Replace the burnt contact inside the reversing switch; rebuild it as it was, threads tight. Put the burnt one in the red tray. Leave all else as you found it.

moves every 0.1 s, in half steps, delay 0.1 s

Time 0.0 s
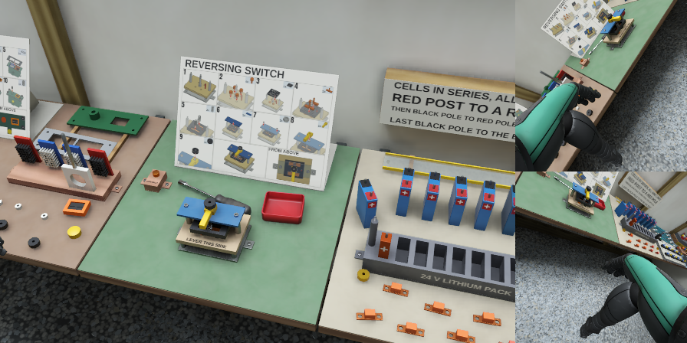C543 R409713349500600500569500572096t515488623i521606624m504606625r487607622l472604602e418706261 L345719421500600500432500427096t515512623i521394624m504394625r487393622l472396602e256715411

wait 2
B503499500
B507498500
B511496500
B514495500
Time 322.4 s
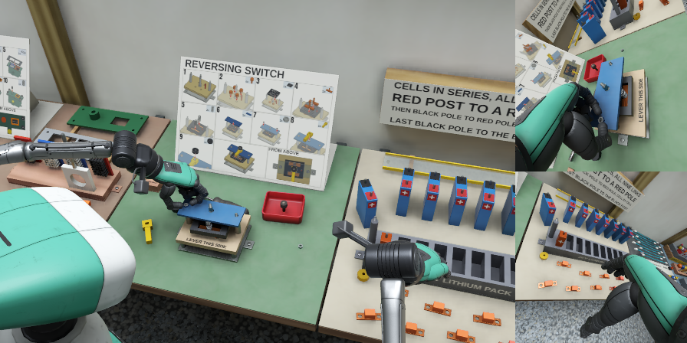C543 R553713396500600499568500573096t515488623i521606624m504606625r487607622l472604602e525703304 L443742478500600499404499473006t518468606i518438608m506457574r490460565l478461559e336687460

L500500502502400502500
L500502502501392504500
L502498502501386504500
L500498500501384504500
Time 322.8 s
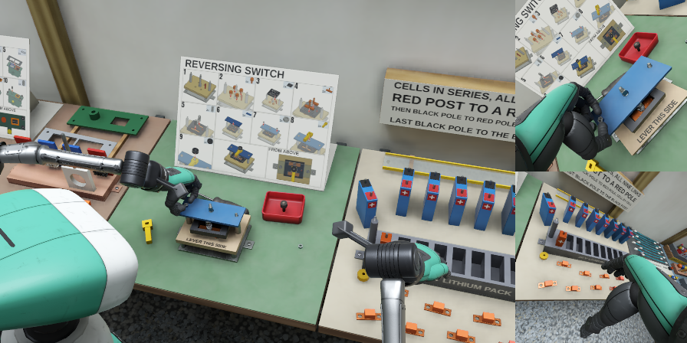C543 R553713397500600499568500573096t515488623i521606624m504606625r487607622l472604602e525704305 L443741479500600499454500411006t518468606i518438608m506457574r490460566l478461559e343685464

L498500500501384504500e616464523
L498500500501386504500
L498498500501386504500e608478508
Re500502500 L499502496499384504500e602470496
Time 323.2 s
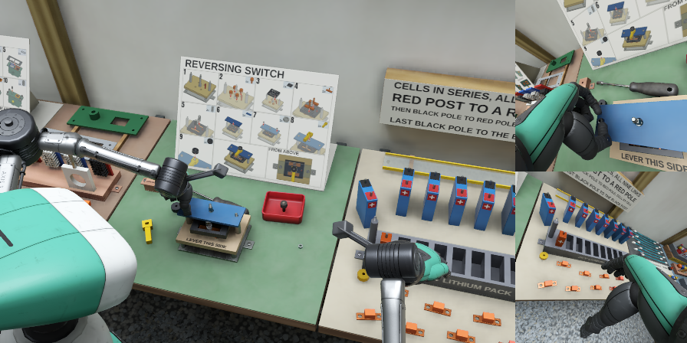C543 R553713396500600499568500573096t515488623i521606624m504606625r487607622l472604602e525703304 L443741478501600500532500405006t518468606i518438608m506457574r490460566l478461559e365679469

L498500498499384504500e592456485
L498498498499386504500e582456479
L498498498500402502500e559474483
L498498498500422500500e541476484
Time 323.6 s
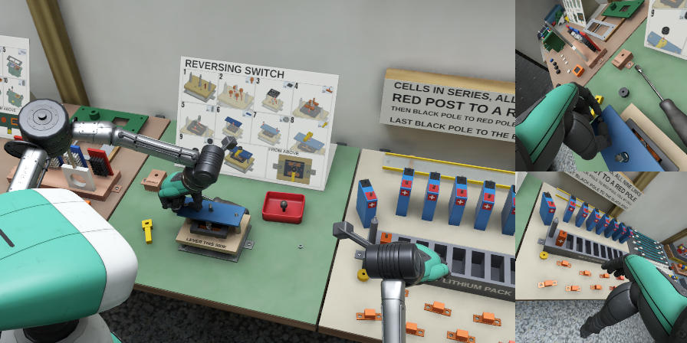C543 R553713396500600499568501573096t515488623i521606624m504606625r487607622l472604602e525704305 L443742478500600500586500449006t518468606i518439607m506457574r490460566l478461559e384672467

L498500498500454500500
L500496500500482500500e511490494
hold
hold
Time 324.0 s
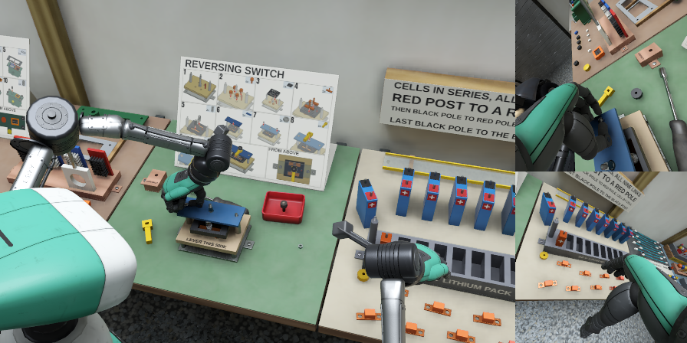C543 R553713396500600499568501573096t515488623i521606624m504606625r487607622l472604602e525704304 L443742477500600500599500484006t518468606i518438608m506457574r490460566l478461559e389669465

Lt500499500i500502500
Lt500495500i501505500
hold
Li501505500
Lt500502500i500505500
